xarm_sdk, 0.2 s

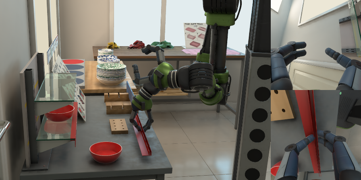R 373 161 9, -2 -1 -100, -95 -32 2, 4, tips 0 -11 144, 12 10 146, -12 10 146. L 349 406 369, 80 -44 41, 53 20 -83, 46, tips 0 32 130, 12 -31 131, -12 -31 131. Base. Camera 130 1567 591, 19 -94 -28, -98 -20 2
right.set_servo_cartesian([373.2, 161.4, 8.5, 178.9, 0.0, -71.6])
right.set_gripper_position(27)
right.move_thumb(0.0, -11.2, 143.8)
right.move_index(11.5, 9.9, 145.8)
right.move_middle(-11.5, 10.1, 145.7)
left.set_servo_cartesian([349.0, 406.0, 369.1, -63.7, 22.9, -107.7])
left.set_gripper_position(308)
left.move_thumb(0.0, 31.8, 129.7)
left.move_index(11.5, -31.0, 130.6)
left.move_middle(-11.5, -30.9, 130.5)
base.move(0.0, 0.0, 0.0)

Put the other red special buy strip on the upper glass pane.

right.set_servo_cartesian([380.3, 178.5, 54.1, 171.8, 3.9, -73.9])
right.set_gripper_position(0)
right.move_thumb(0.0, 6.0, 135.4)
right.move_index(11.5, -2.9, 140.2)
right.move_middle(-11.5, -3.9, 139.7)
left.set_servo_cartesian([349.1, 406.3, 369.0, -63.7, 22.9, -107.6])
left.move_thumb(0.0, 32.0, 129.7)
left.move_index(11.5, -30.6, 131.1)
left.move_middle(-11.5, -31.2, 130.6)
base.move(0.2, -0.1, 0.0)
